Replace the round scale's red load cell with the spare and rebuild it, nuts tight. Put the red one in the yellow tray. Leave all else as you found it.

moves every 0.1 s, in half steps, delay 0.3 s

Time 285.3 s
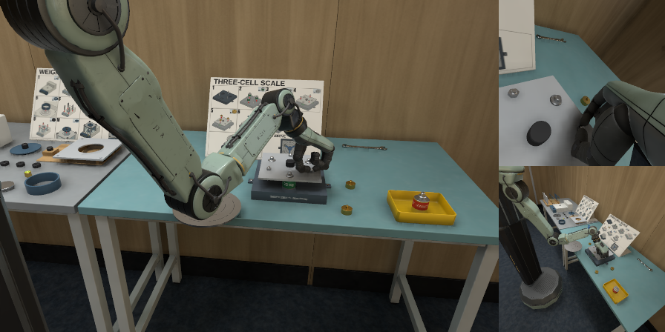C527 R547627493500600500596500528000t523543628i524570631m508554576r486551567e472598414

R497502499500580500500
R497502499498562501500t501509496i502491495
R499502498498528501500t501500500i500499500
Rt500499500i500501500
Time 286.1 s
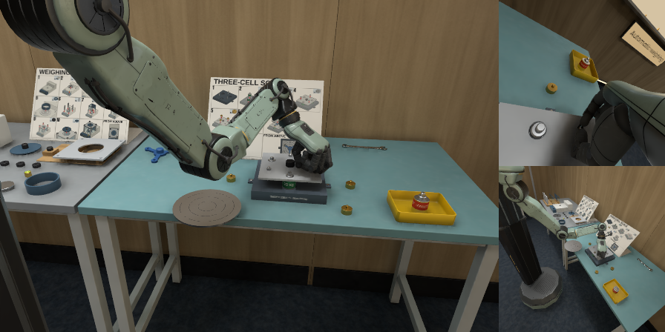C527 R546627493501600500583499445001t523542628i524569631m508554576r486551567e476585432

Rt500494500i499505500m500499506r500498506
Rt500496500m500498509r500497508
Rt500499501m500498509r500497508
Rm500500507r500500506
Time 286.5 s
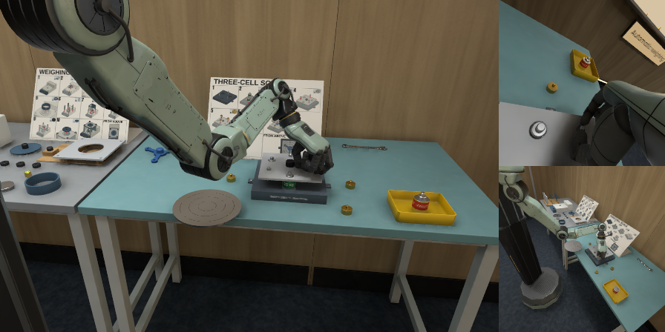C527 R546627493500600500583500445006t523539628i524573631m508554577r486551568e476585432

Rt500501500r500500504
Rr500501503
Rm500500502
Rr500500501
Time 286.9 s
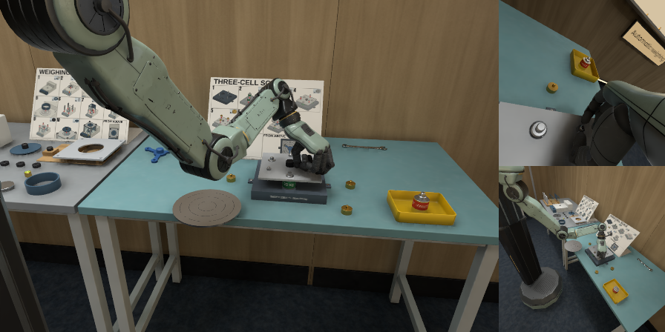C527 R546627493500600500583500445009t523536629i523576631m508552587r486548577e476585432

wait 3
R500488500i500499499
R498476501500496500500t500502499i501497498m500500498r500500499
R493474503500478500500t499500500i500499500m499500500r501500500
R486480503500458500500t500502499i500498499m500500499r500500499
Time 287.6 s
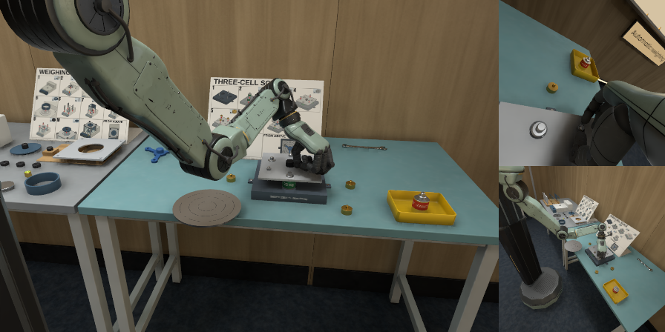C527 R546627493500600500583500445008t523537628i523576631m508552590r486548580e476585432

R482486503500448500500t500504499i500496499m500500497r500500497
R480492503500446500500t500500501i500501501m500500501r500500501
R480496503500446500500
R480498503500448500500r500500502
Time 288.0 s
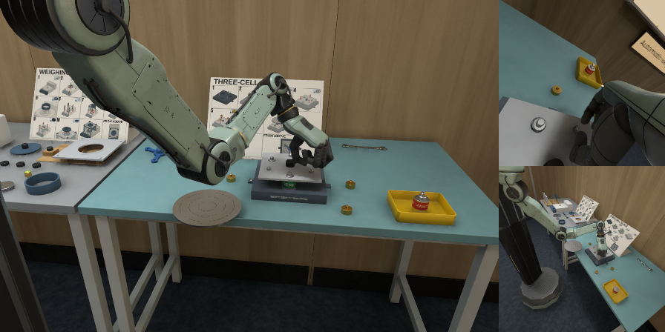C527 R545623494500600500589500455006t522538628i524574630m508552589r487548579e474588430

R482498503500448500500
R482498505500448500500
R482498505503448501500
R484498504503448501500
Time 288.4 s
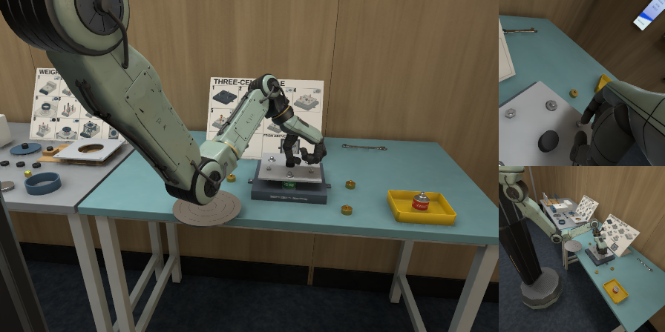C527 R540621494500600499600500500006t522538629i524575631m508552590r487548580e470595421

R484500502501446502500
R484500502501446502500
R484500504500448500500
R484500504500448500500
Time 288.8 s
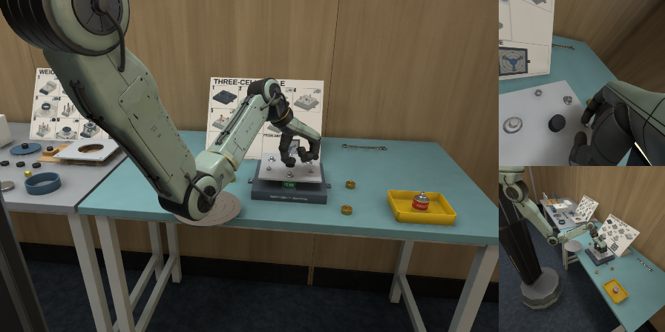C527 R536620495500600500594500535007t522538629i524575631m508552590r487548580e468599413

R484500504501448502500
R484500502501448502500
R484500502501448502500
R484502502501448502500
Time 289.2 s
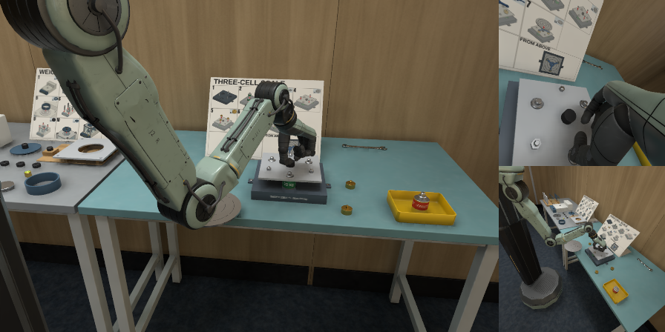C527 R532620496501600499568500573007t522538629i524575631m508552590r487548580e469601409

R484500504501446502500
R484500504501446502500
R484500504499448503500
R482502503499448503500
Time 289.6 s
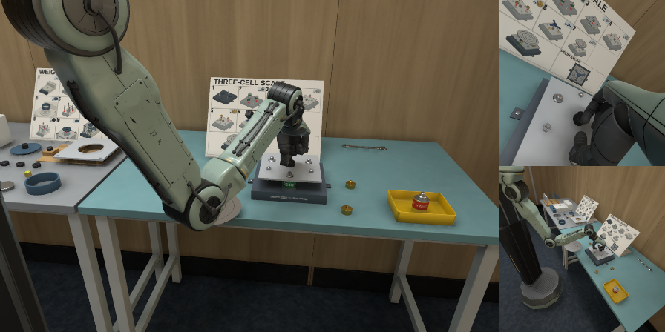C527 R529620497501600500534500594007t522538629i524575631m508552590r487548580e472600408

R481500505501448502500
R481500505499448503500
R482500505499448503500
R480502503499446503500
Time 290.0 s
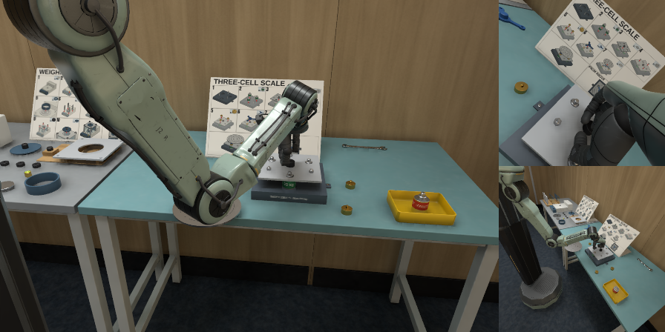C527 R525620498501600500493500600007t522538629i524575631m508552590r487548580e478597410

R476502505498448501500
R476500505500452500500
R484500504501470502500
hold
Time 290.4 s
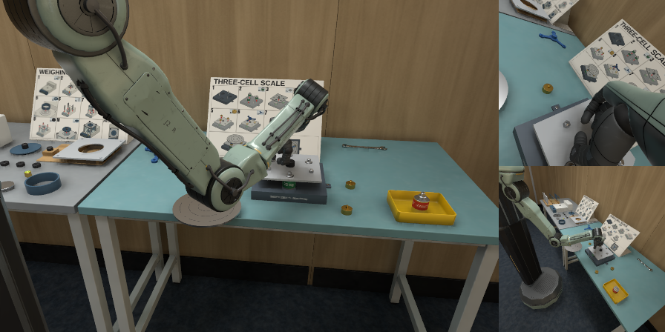C527 R520621499500600500454500589007t522538629i524575631m508552590r487548580e483593416

R500498500
hold
R499502498
R493514494
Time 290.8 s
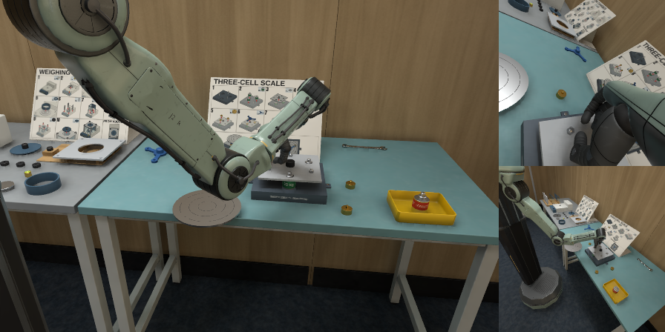C527 R517621500500600500434500576007t522538629i524575631m508552590r487548580e485589420

R489526489499502498500
R493528492
R497524497
R500514500
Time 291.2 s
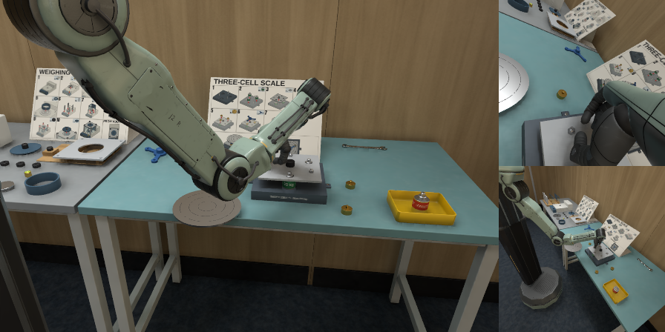C527 R517621500500600500435500576007t522538629i524575631m508552590r487548580e485590419

hold
R500500500
Rt500503500i500498500
Rt500506500i500495500
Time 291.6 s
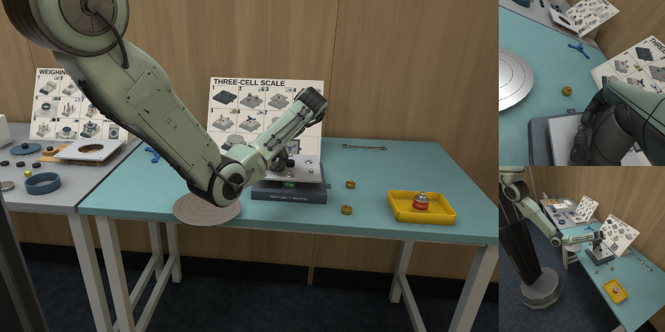C527 R515627498501600500435500576007t522538629i524575631m508552590r487548580e483592417

Ri500495500
Ri501494500
Rt500502500i500499500
Rt501501498i501496498m500500499
Rm500500498r500500498
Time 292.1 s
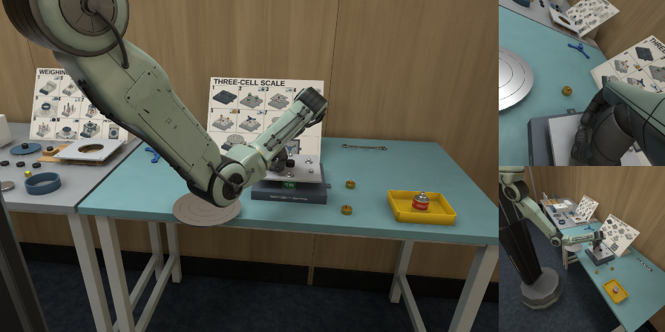C527 R515627498501600500435500576000t522542629i524572631m508552590r487548580e483592417

Rt501502498i501495498m500500497r500500497
R500500500500506500500t500502499m500500497
R501500497500538500500t500503499i501495498r500501498
R501500497500572500500t500504499m500500498r500501498
R500502496500582500500t500505498i501494497m500500498
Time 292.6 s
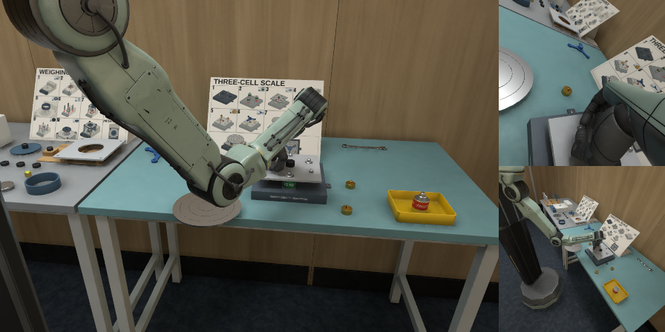C527 R515627498501600500435500576000t523543628i524570631m508552588r487548579e483592417

R500502496502580499500r500500498
R500502496502578499500t501506498i501493497m500500498
R500502496500574500500t501506497i501492496
R500502496500572500500t501507497m500500498r500500499
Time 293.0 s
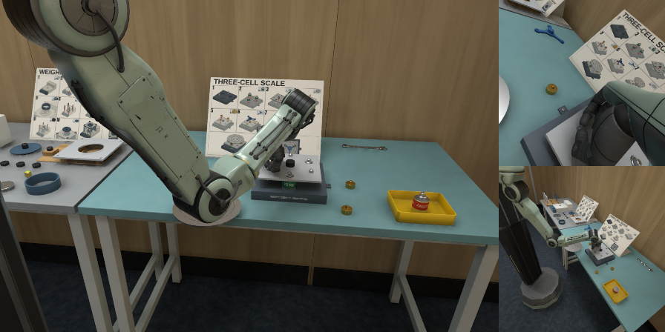C527 R516627498500600499474501597000t522543628i525570631m508552585r487549575e475598410

R499502496499572498500i501491495
R499502496499572498500
R499502496499572498500t502509496i502490494m500501499r500501499
R499502496499572498500
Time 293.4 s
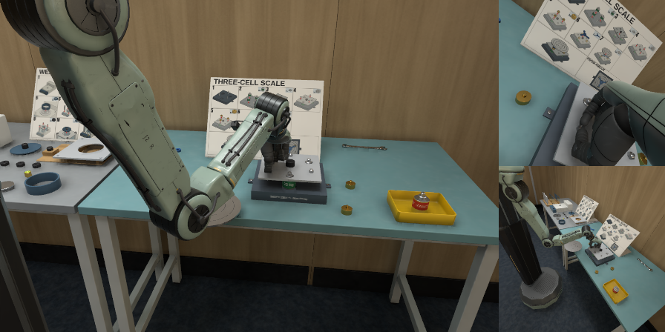C527 R516627497499600500531500595000t522543628i524570631m508552583r487549574e465604404

R499502496500572500500t502510496i502489494m500500499r500501498
R499502498500572500500
R497502499497574499500t502511494i503488493m500500498
R497504499497576499500
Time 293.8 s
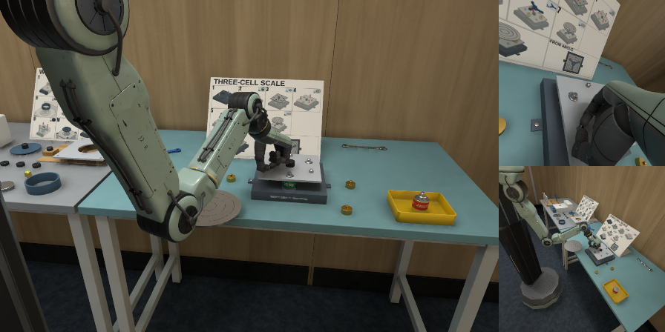C527 R515627497500600500576500565000t522543628i524570631m508553582r487550573e459604404

R496504501498578501500t503513493i502487493r500500499
R496504501498582501500
R497502503497568499500t503508496i500493496
R500502504497534499500t501501500i501500500r500500501
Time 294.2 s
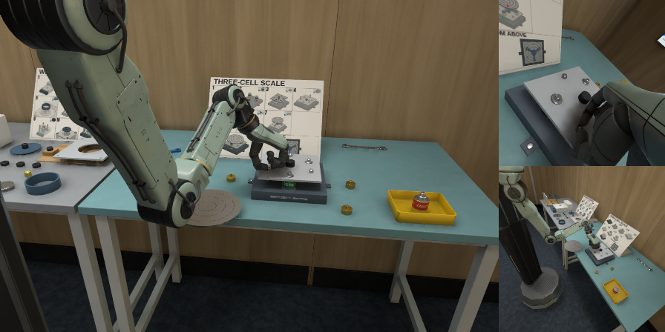C527 R515626496500600500599500514000t521542629i526569631m508553580r487550572e458602413

Rt501499500i501502501r500500501
hold
Rt501498500i500503500
Rt501498500i501502500
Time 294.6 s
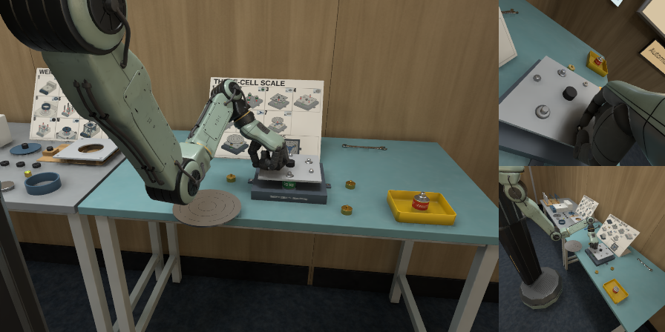C527 R514627496501600500595499467000t519542629i525568630m508553579r487550571e459596424

R500500500501500502500t501494500i501505500
Rt501495500i499505500m500499505r500499504
Rt501497500m500500507r500498506
Rt501500500i498502500m500500507r500499506
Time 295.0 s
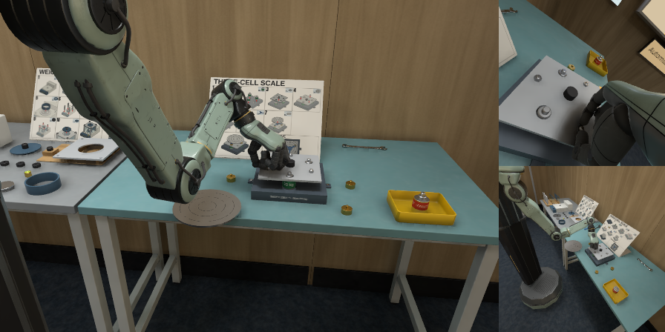C527 R514627497501600500595499468002t520541629i525570631m508553579r487550572e459596424

Rm500500505r500499504
Ri499500500m500500503
Rm500500502
Rr500500501
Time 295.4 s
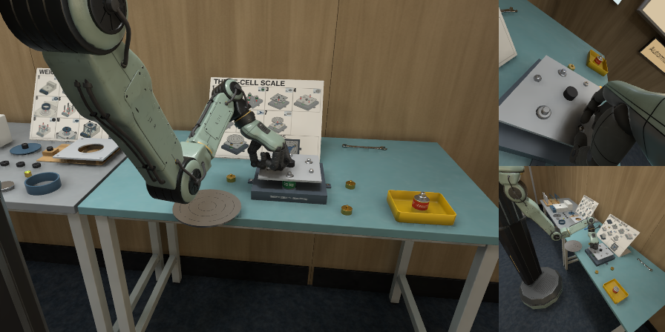C527 R514627496500600500595500468008t522536629i525576630m508553586r487549577e459596424

Rm500500501
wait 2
R503500501500464500500
R503502501500426500500t500503499i500497499m500500499r500500499
R501500497500416500500t500502500i500498500m500500501r500500501
R503498497502418499500t501504499i501496499m500500499r500500499
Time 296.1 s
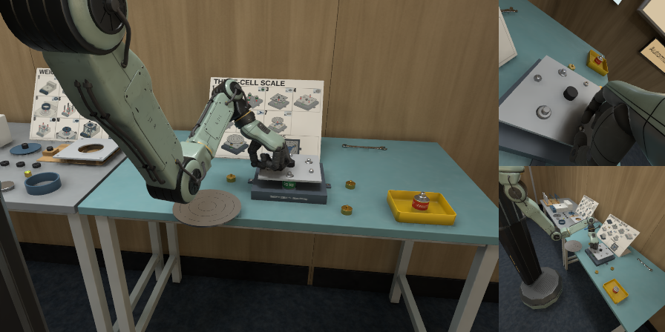C527 R514627497500600500595500468008t522537629i524576630m508552589r487548580e459596424

R504500500502422499500t501507497i501493497m500500496r500500497
R503502501502424499500t500499500i500501500m500501500r499500500
R503500501502426499500i499503501m500500502r500500501
R503500501503428501500t499496502i499504502m500500503
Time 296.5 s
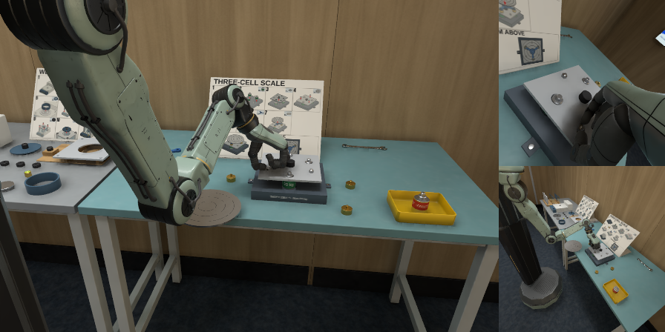C527 R515627497500600499598500518005t522539628i524574630m508552589r487548580e458602411

R503500501501430502500
R503500501501430502500
R501500502501428502500
R501500502503428501500t500501500
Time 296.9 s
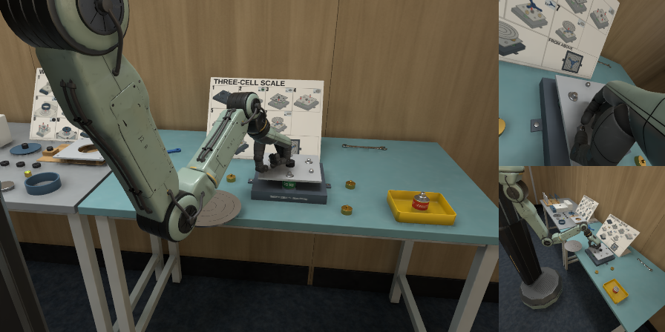C527 R515627497500600499568500573005t522539628i524574630m508552590r487548579e460605403

R501500502503428501500
R501500502501426502500
R501498502501442502500
R503498501501472502500
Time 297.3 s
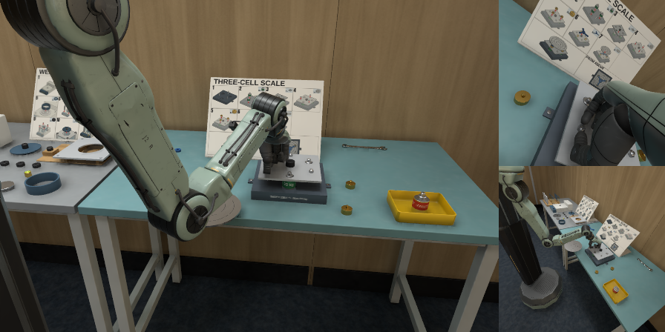C527 R515627498501600500520500598006t522538629i524574631m508552590r487548579e466603404

hold
hold
R499500498500500500500t500503500i500497500
Rt500504500i500495500
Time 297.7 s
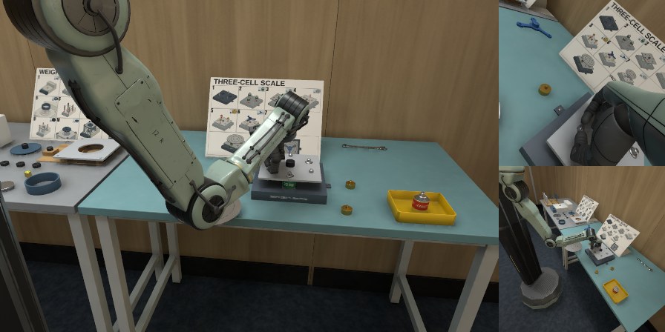C527 R516627498500600500481500598005t522539629i524574631m508552590r487548579e473600408

Rt500504500
Rt500503500i500495500
Rt500498500i500499500
R500500500t501502498i501496498m500500499r500500499
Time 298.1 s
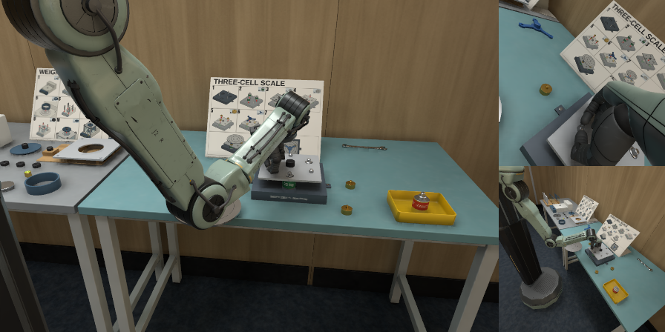C527 R516627498500600500480500598002t522541629i524572631m508552590r487548579e474600408

Rm500500497r500500498
Rt501504498i501495498r500500497
R499500498500518500500t500503499m500500497
R499500498500548500500
R499500496500568500500t500504499r500501499
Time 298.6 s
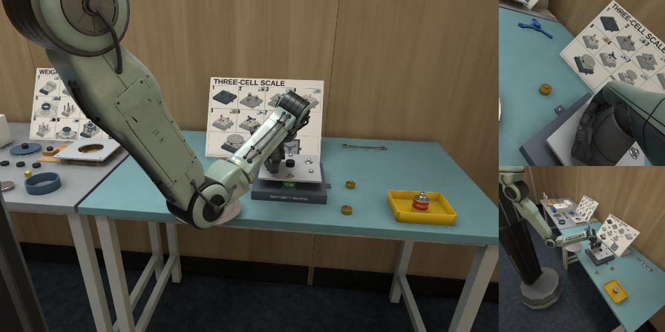C527 R516627498500600500480500598000t523542628i525569631m508552588r487548578e474599408

R499502496500574500500i501495497m500500499r500501499
R499502496499572498500t502505498i501494497m500500498r500501498
R499502496499570498500
R499502496499570498500t503507497i501493497m500500498
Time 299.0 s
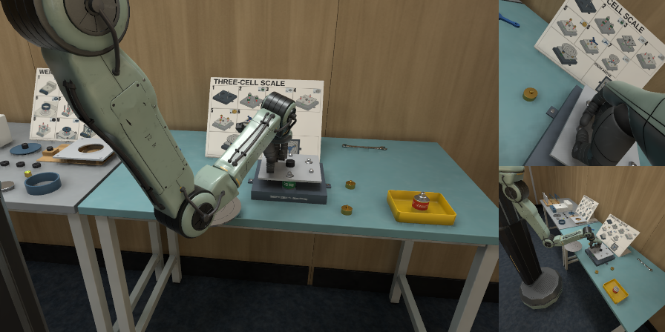C527 R516627498500600500511500599000t521542628i524569631m508552586r487549576e468602405

R497504497499572498500
R496504500500572500500t503509496i501493497m500500499r500500499
R496504500498572501500
R496504500497574499500t503509496i501492496m500500499r500500498
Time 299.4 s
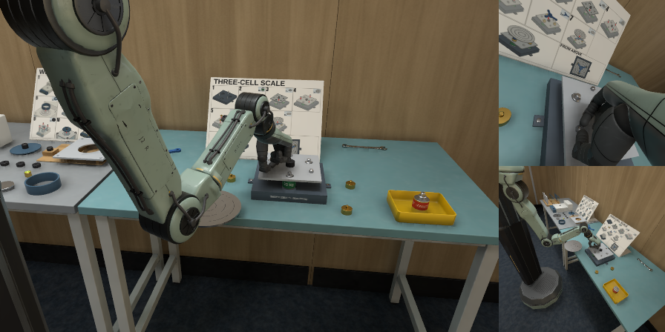C527 R516627497500600500566500575000t521542629i525568630m508552583r487550574e461605403

R496504500497578499500
R496504501497580499500t504511495i502490495m500500498
R495504504497584499500
R495504504498580501500t504509496i501492496r500500499
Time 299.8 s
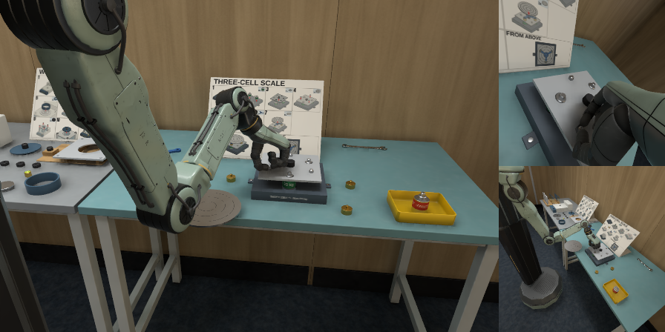C527 R515627497500600501594500535000t520542629i524569631m508552583r487550573e458603409

R498504505498550501500t502503499i500497499m500500501r500500499
R500502506t502499500i500501500r500500501
Rt502498500i500502500r500500501
R501504504498500501500t501498500
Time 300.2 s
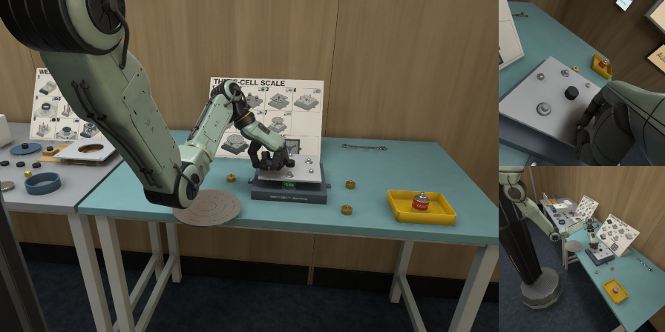C527 R514627496500600501596500471000t518543628i525568630m508552581r487550572e459597422

R501502502t500498500i500502500
Rt500496500i499504500
Rt501494500i499506500m500500502r500499502
Rt502497500m500500505r500499504
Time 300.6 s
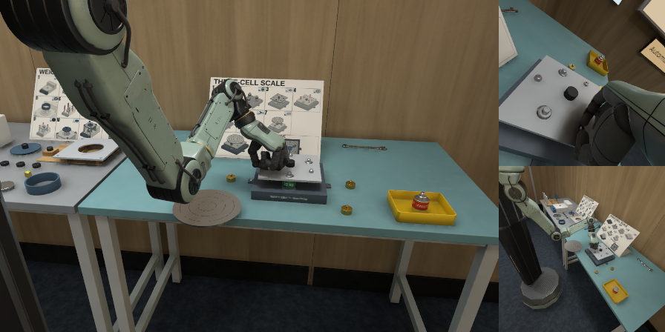C527 R514627497500600500595500468001t519541628i525570630m508553582r487550573e459596424

Rm500500506r500499505
Rr500500504
Rt501500500m500500503r500500503
hold
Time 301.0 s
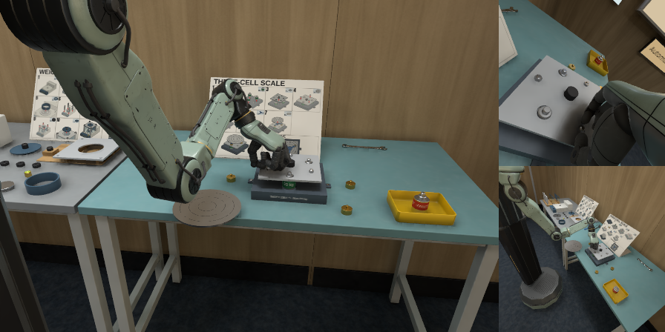C527 R514627497500600500595500468008t521536628i524576630m508552585r487549575e459596424

hold
R500488500t500496500i499504500r500500501
R504476499t500492502i499507500
R526468501t500491501i499509500
R552466501499500498500
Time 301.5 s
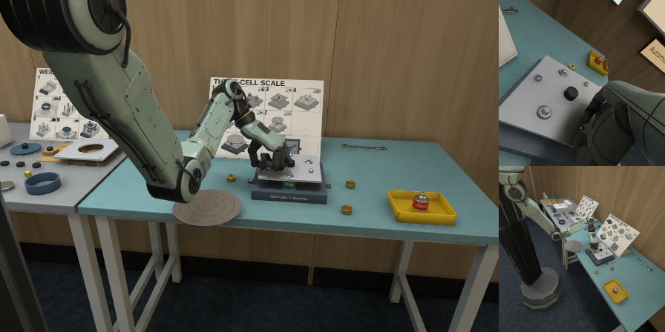C527 R514627497500600500595500468008t522537628i524576630m508552589r487548579e459596424

R580474501t500497499
R599484500499498498500
R607490499
R610494501501498497500
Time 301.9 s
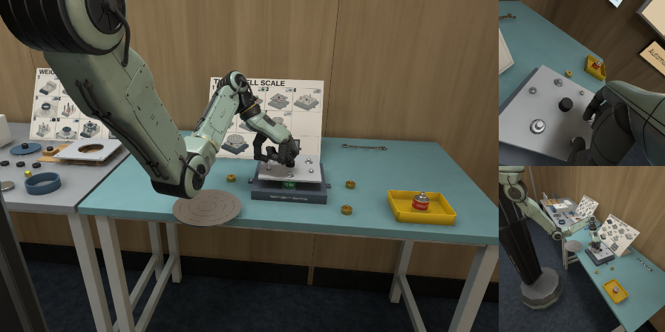C527 R520620497500600500595500468021t522528629i522585630m508552589r487548580e462593427

R610500501500498496500
R608506501
R608514501
R605524500500498496500
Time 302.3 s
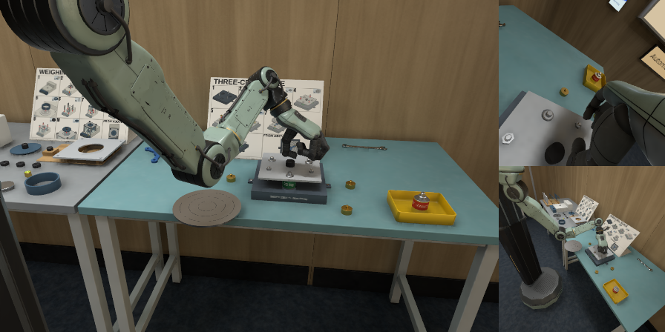C527 R543618497501600499595499469023t522527629i522586630m508552589r487548580e474588431

R592542501
R575556501
R545558500
R520552501502498495500
